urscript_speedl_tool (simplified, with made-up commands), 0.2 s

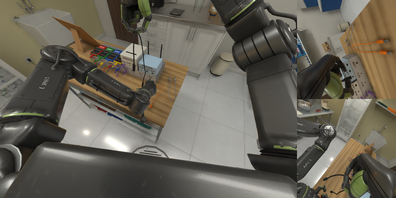R -45 165 372, -8 98 -17, -93 -1 37, 0, tips 18 38 106, 19 51 108, 7 45 64, -10 43 56, -22 42 51. L -28 448 371, -45 48 76, -89 -19 -41, 13, tips 18 -27 106, 18 -67 108, 6 -43 74, -10 -40 67, -21 -39 59. Base. Head 7 57. Camera 603, 0 84 54, 100 0 0

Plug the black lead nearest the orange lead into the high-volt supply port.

right: speedl(in_tool([0.000, 0.002, 0.000, 0.00, 0.00, 0.00]), a=5)
right: rq_move(254)
right: set_thumb([0.000, 0.000, 0.000])
right: set_index([0.000, 0.000, 0.000])
right: set_middle([0.000, 0.000, 0.000])
right: set_ring([0.000, 0.000, 0.000])
right: set_little([0.000, 0.000, 0.000])
left: speedl(in_tool([-0.046, -0.025, 0.071, -0.01, 0.05, 0.01]), a=5)
left: rq_move(220)
left: set_thumb([0.000, 0.000, 0.000])
left: set_index([0.000, 0.000, 0.000])
left: set_middle([0.000, 0.000, 0.000])
left: set_ring([0.000, 0.000, 0.000])
left: set_little([0.000, 0.000, 0.000])
set_base([0.000, 0.000, 0.00])
set_head([0.00, 0.00])
